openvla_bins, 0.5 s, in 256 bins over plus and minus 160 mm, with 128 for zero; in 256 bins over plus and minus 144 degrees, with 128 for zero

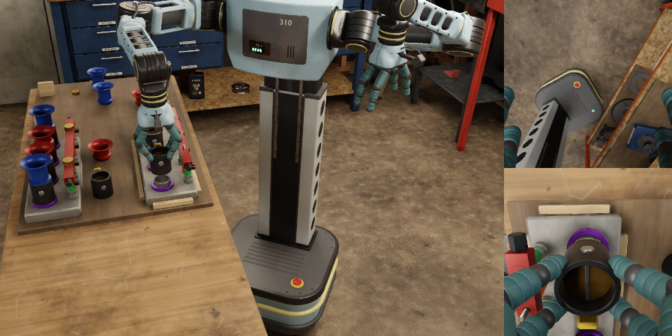R -227 -39 1370, 0 84 54, -97 13 -21, 30, tips 20 -23 129, 19 23 130, -19 23 130, -19 -23 130. L 309 -171 1323, -1 84 54, -77 34 -54, 112, tips 19 66 131, 19 -66 131, -19 -66 131, -19 66 131. Base. Camera 1702, 1 -84 -54

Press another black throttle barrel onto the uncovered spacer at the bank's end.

128 148 141 128 127 128 35 128 128 128 128 128 128 128 128 128 128 128 128 128 128 128 128 128 128 255 128 128 128 128 128 128 128 128 128 128 128 128 128 128 128
